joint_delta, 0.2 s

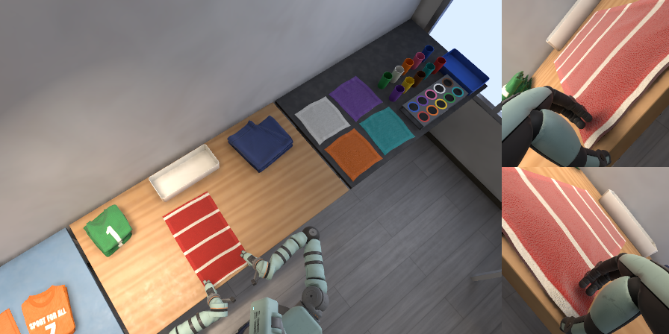R joints 83 62 -55 141 85 -118 125, 487 -115 801, 8 1 -100, 99 10 8, 40, tips 13 13 104, 18 66 105, 3 66 105. L joints 84 61 -56 141 85 -120 127, 486 112 802, 9 -1 -100, -99 10 -9, 40, tips 13 -13 104, 17 -65 106, 4 -66 105. Torso joints 80. Base. Camera 318 119 2662, 28 -28 -92, -61 -79 5

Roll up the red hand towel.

R500500499501501499502499t500500500i500500500 Lt500500500i500500500m500499499 B500500500
